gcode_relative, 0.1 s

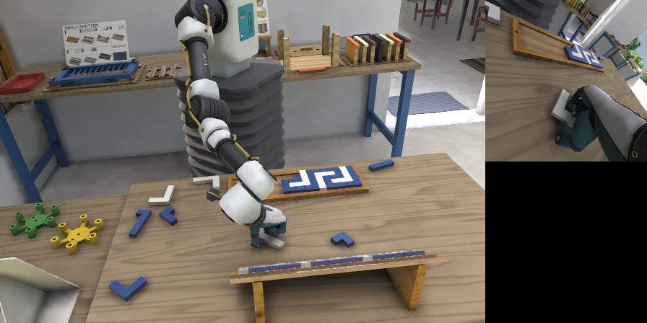R 418 -454 826, 0 0 -100, 3 100 0, 16, tips 17 25 106, 17 69 107, 6 44 74, -10 40 66, -21 39 60. Base. Camera 863 -1068 1536, -54 66 -52, 80 59 -8

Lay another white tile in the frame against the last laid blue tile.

G91 G1 X0.0 Y0.0 Z0.0 A0.0 B0.0 C0.0 S8.3
M100 (index) 0.0 -1.2 0.1
